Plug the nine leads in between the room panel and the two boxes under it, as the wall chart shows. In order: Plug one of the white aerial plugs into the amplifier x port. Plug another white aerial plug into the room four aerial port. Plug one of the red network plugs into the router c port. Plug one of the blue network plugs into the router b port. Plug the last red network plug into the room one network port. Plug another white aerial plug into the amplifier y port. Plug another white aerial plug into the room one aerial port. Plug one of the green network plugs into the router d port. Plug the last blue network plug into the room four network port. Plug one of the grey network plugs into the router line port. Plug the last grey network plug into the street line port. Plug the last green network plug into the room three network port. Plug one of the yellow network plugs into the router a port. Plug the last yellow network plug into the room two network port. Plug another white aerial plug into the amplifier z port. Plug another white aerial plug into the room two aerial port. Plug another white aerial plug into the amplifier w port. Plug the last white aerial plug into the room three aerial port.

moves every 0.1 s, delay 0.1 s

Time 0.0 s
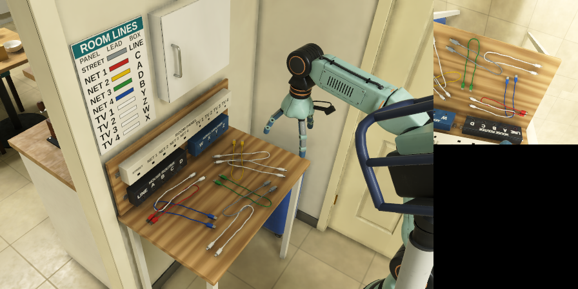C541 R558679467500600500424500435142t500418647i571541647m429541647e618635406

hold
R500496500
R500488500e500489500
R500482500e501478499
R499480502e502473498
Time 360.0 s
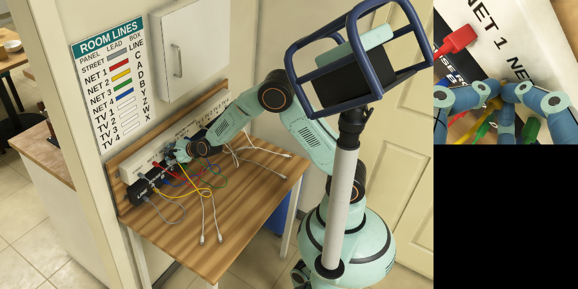C541 R450750527432556547530463588006t500486645i503502644m487508645e544647481

R498501502t500509496i496499498m510492494
R500501500t500503498i499499499m504497498
R502501498502500501500t500499500i501501500m499500500
R505502497503500501500t500497500i503501500m497501500
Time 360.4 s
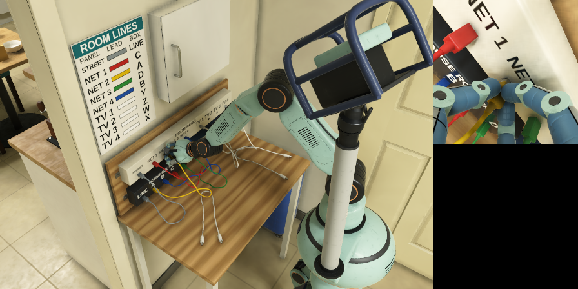C541 R450750527431556547530463588007t500485645i503502645m487509645e545647480

R507503496504500501500t500496500i504502500m496502500
R507503495505500501500
R505503496504500501500m499500500
R503503497502500501500i508505501m501499500
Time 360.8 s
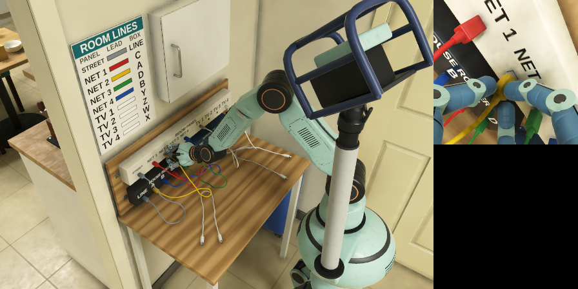C541 R453752525430551551531457585015t500481646i507504644m483510645e544647479

R502501498501500500500t500500501i509506502m500499501
Rm500500501
R500500500t500499501i505503501m499500501
hold
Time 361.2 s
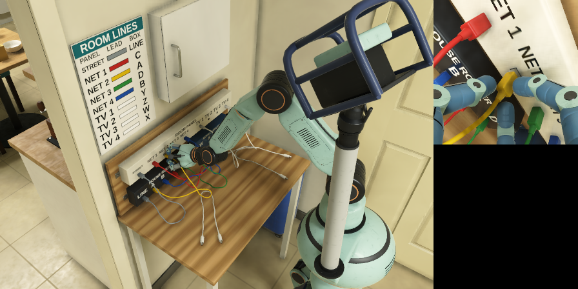C541 R454752524430550551531457585022t500481646i515509646m483510646e544647479

Ri502501500
hold
hold
hold
hold
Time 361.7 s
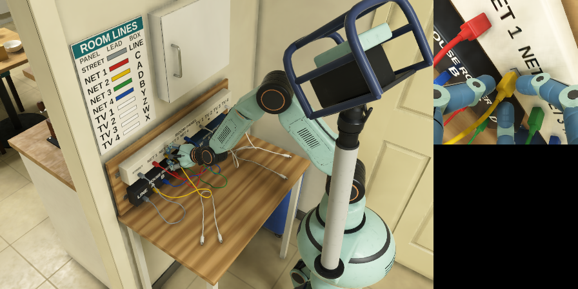C541 R453752524430550551531457585024t500480647i517510646m483510647e544647479

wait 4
Rt500505500i497498500m504498500
R501500501
Rt500505500i496498500m504498500
Rt500505500i496498500m504498500
R499499499t500505500i496498500m504498500
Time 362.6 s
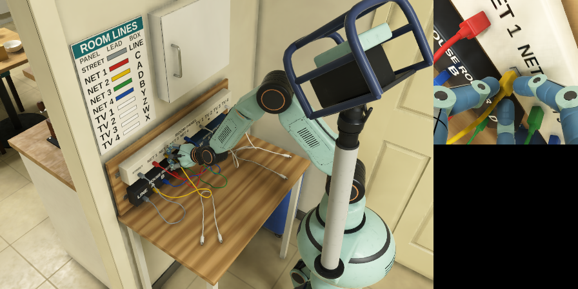C541 R454752525430550551531457585016t500485647i514508646m486508647e544647479

R499498500t500500499i496498500m504497500
R498498501t500499499i496498500m500500499
R497498502i496498500m500500499
R495499503i496498500
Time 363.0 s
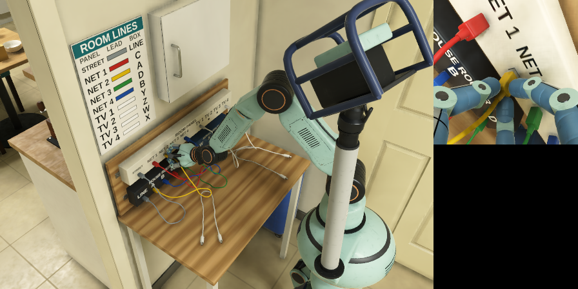C541 R453751525430551551531457585011t500485646i509506646m488506646e544647479

R494499504i496497500
R494500504i496497500m501501500
R494500504i499499499
R496500503t500508496i492495494m511493494
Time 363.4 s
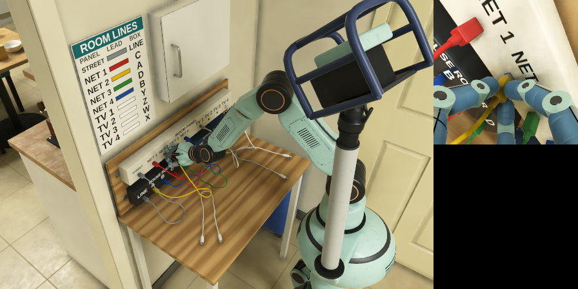C541 R452751526430551551531457585010t500484647i506503647m486509647e543648480

R497498502t500515493i485492489m518488489
R498497501t500520489i480489484m524484483
Ri482490487
R501500499
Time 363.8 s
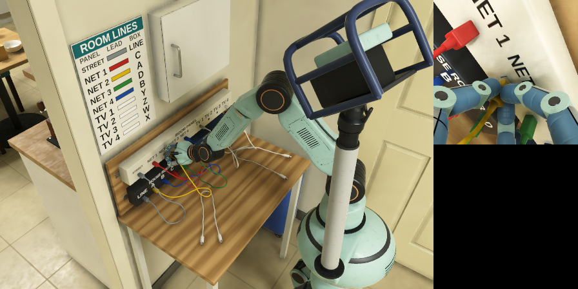C541 R451750526430551551531457585005t500486646i502501644m488508646e543648480

R503502498t500516491i487492490m520485485
R504502497t500513493i491495493m515487489
R505502496t500515492i488494491m517485487
R504501497t500517491i486492490m519484485
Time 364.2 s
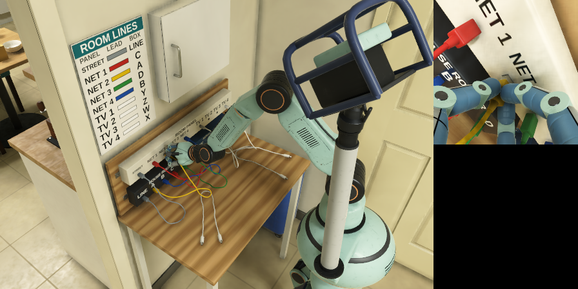C541 R452751526430550551531457585005t500486646i503502644m488508646e543648480

Rt500519489i484491488m522482483
R500500500t500513493i491495494m515485488
Ri492496495m515485489
hold
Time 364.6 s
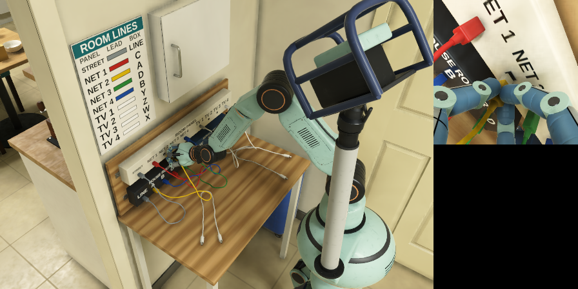C541 R452751525430550551531457585005t500486646i502501644m487507646e544647479

Rt500511495i494497497m512490492
Rt500504499i498499499m504496498
Rt500499500i501501500m499501500
R501501500t500497500i503502500m497501500
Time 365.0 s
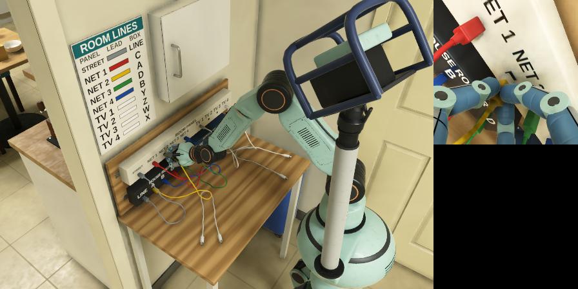C541 R452751525430550551531457585006t500484647i502501644m487508647e544647479

R502502499t500495500i505503500m496502500
R502502498t500494499i514508501m495502499
R502502498t500496500i512507502m497502500
R502502498t500499500m499501500
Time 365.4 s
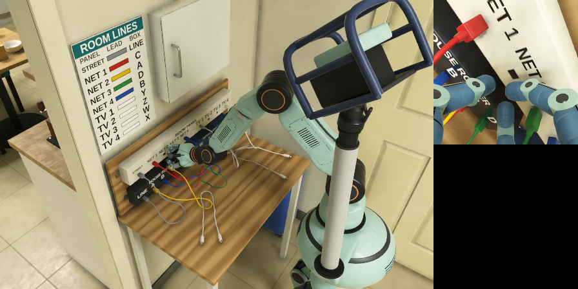C541 R453751525430550551531457585019t500479646i510506644m482510646e544647479

R502502499t500502500i505503502
Rt500502500
hold
hold
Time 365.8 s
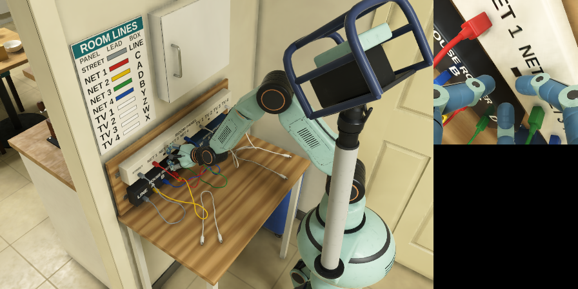C541 R454752524430550551531457585024t500480646i517510646m482510646e544647479

hold
hold
hold
hold
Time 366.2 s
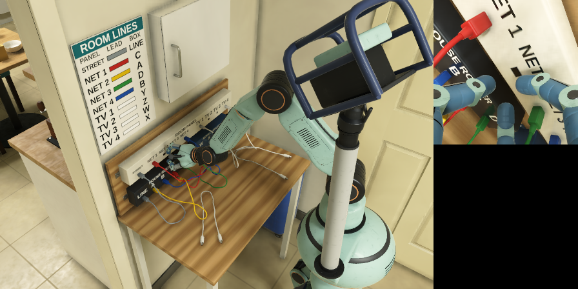C541 R454752524430550551531457585024t500480646i517510646m482510646e544647479

hold
hold
hold
hold
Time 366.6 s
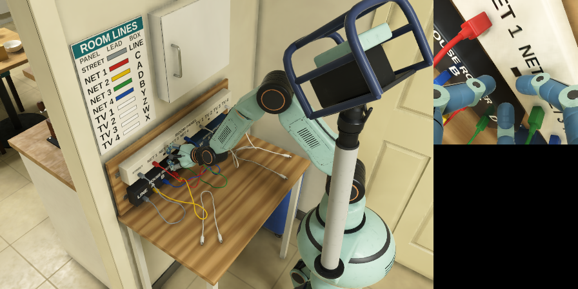C541 R454752524430550551531457585024t500480646i517510646m482510646e544647479

hold
hold
hold
Rt500497500i503501500m498501500
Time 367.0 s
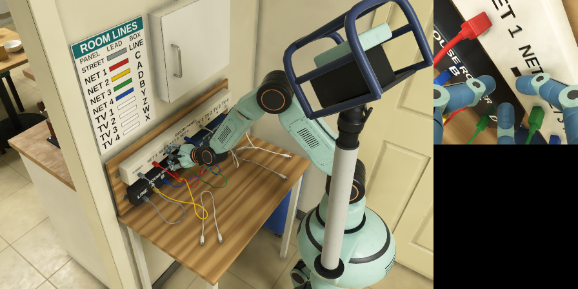C541 R454752524430550551531457585024t500480646i517510646m482510646e544647479

hold
Ri502501500
hold
hold
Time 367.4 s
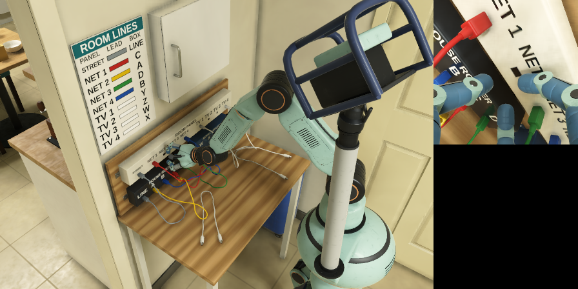C541 R454752524430550551531457585029t500477646i519511646m480511646e544647479

R501499499
R504496497
R507493495
R513489491499500499500
R520487487498501498500
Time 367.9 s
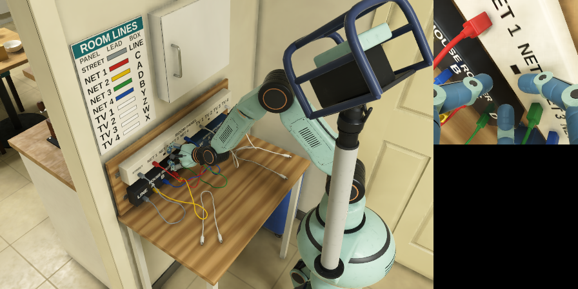C541 R455750523430550551531457585030t500477646i519511646m480511646e545646478

R529489483496502497500
R537494481494503494500
R542500480493504492500
R541507482493504492500
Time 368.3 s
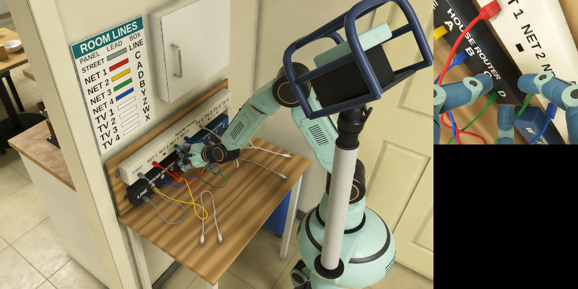C541 R468746516434557550531460586030t500477646i519511646m480511646e555637474

R532515487494504492500
R520521492495503492500
R510520496496502494500
R504516498498501496500
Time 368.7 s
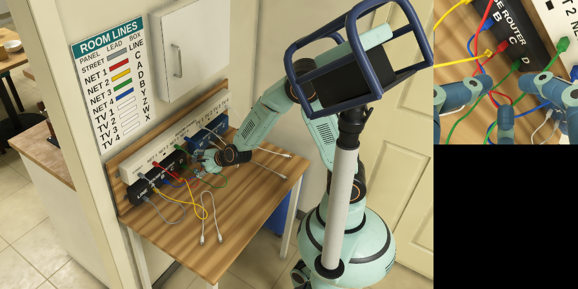C541 R482752510444568547531464588030t500477646i519511646m480511646e560634472

R501508500
hold
hold
R500500500
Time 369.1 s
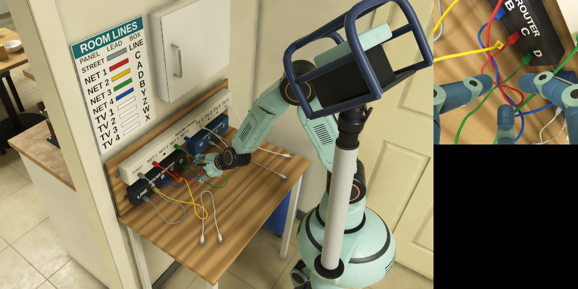C541 R483756509447571547530464588030t500477646i519511646m480511646e558635472

R501500499
R504495496499501499500
R508490492499503499500
R513488486497506499500
R515489482496509499500
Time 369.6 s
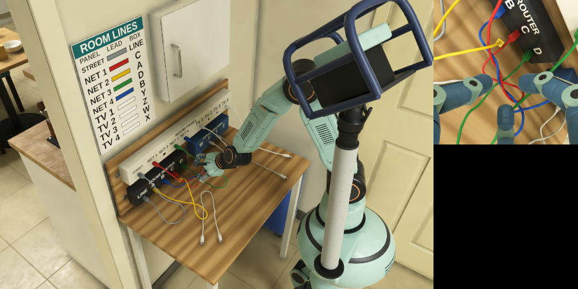C541 R485754508448571547532465588030t500477646i519511646m480511646e560634471

R516494479494512499500
R515499477493514499500
R513504477492515499500
R510508478492515499500
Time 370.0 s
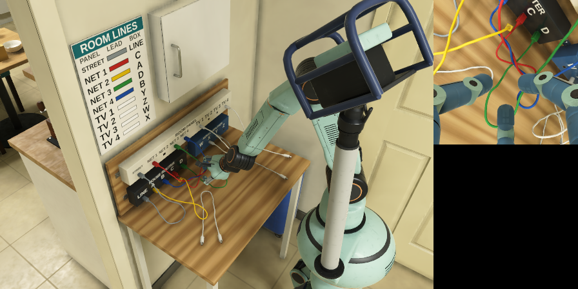C541 R492751499457576549546472584030t500477646i519511646m480511646e566630466

R502512482492516499500
R494514486492516500500
R485513493492516500500
R480510501492515501500
